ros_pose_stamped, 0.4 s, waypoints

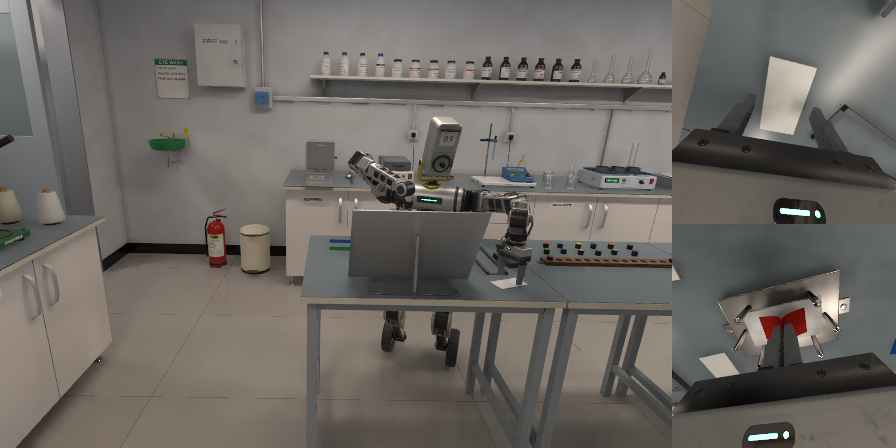R 422 -62 59, 0 0 -100, 36 -93 0, 3. L 595 355 32, 0 0 -100, -75 -66 0, 76. Base. Camera 2043 230 605, -90 -32 -29, -35 94 3
right_pose: {position: {x: 0.4216, y: -0.0618, z: 0.0592}, orientation: {x: 0.983, y: 0.181, z: -0.001, w: 0.002}}
right_gripper: {position: 0.0031}
left_pose: {position: {x: 0.5946, y: 0.3550, z: 0.0320}, orientation: {x: -0.912, y: 0.410, z: 0.000, w: 0.001}}
left_gripper: {position: 0.0761}
base: {forward: 0.0000, left: 0.0000, turn_left: 0.000}

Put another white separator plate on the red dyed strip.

right_pose: {position: {x: 0.4219, y: -0.0617, z: 0.0385}, orientation: {x: 0.984, y: 0.177, z: 0.002, w: -0.001}}
right_gripper: {position: 0.0181}
left_pose: {position: {x: 0.5947, y: 0.3548, z: 0.0142}, orientation: {x: -0.911, y: 0.412, z: -0.001, w: -0.004}}
left_gripper: {position: 0.0725}
base: {forward: 0.0001, left: 0.0000, turn_left: 0.000}
